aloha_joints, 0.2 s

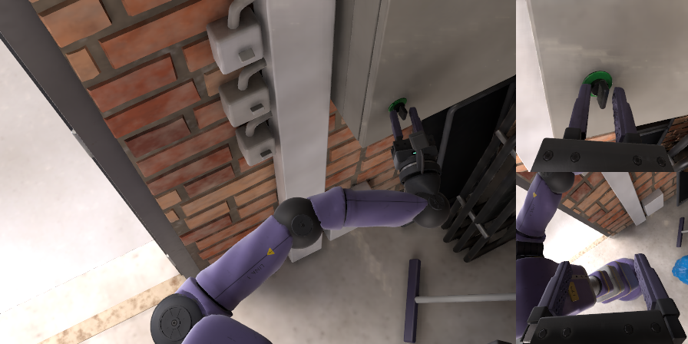R joints 105 40 -42 93 -55 95 14, 326 -60 1207, 1 77 -64, 86 -33 -38, 68. L joints 109 20 -119 50 -154 97 102, 547 322 1099, 31 95 1, 95 -31 1, 24. Torso joints 314. Camera 149 -74 2043, 12 40 -91, 90 -44 -8
[1.896, 0.345, -2.083, 0.867, -2.683, 1.685, 1.776, 0.35, 1.838, 0.693, -0.739, 1.617, -0.968, 1.653, 0.246, 1.00, 0.314]

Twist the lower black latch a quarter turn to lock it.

[1.899, 0.350, -2.078, 0.900, -2.686, 1.695, 1.802, 0.93, 1.836, 0.692, -0.740, 1.613, -0.970, 1.653, 0.243, 1.00, 0.314]
